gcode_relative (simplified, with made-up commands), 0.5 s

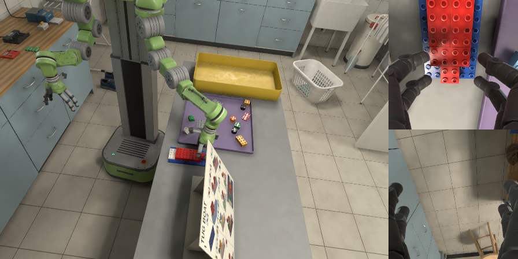R 428 -166 107, 0 0 -100, 0 100 0, 126, tips 18 -74 147, 18 74 147, -18 74 147, -18 -74 147. L 469 589 55, 2 -14 -99, -99 -15 0, 62, tips 18 39 147, 18 -39 147, -18 -39 147, -18 39 146. Base. Camera 1301 673 1044, -69 -11 -71, -24 97 8

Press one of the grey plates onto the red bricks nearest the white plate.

T1 G91 G1 X-0.4 Y-0.3 Z0.1
T2 G91 G1 X-99.6 Y-18.4 Z10.5 A-1.3 B0.0 C-0.4 S63.8
